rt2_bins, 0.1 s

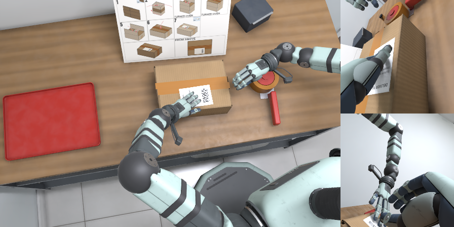R 445 -97 170, -10 80 -59, 5 60 80, 16, tips 12 24 105, 17 53 105, 3 54 105, -10 54 103. L 469 118 99, 1 0 -100, -27 96 0, 22, tips 47 -87 62, 22 -119 84, 3 -124 89, -15 -122 82. Base. Camera 238 306 1222, 22 -13 -97, -49 -87 1

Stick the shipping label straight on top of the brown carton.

0 123 122 130 127 126 117 204 128 128 128 128 128 128 128 128 128 128 128 128 127 126 127 128 128 128 194 128 128 128 128 128 128 128 128 128 128 128 128 128 128 128
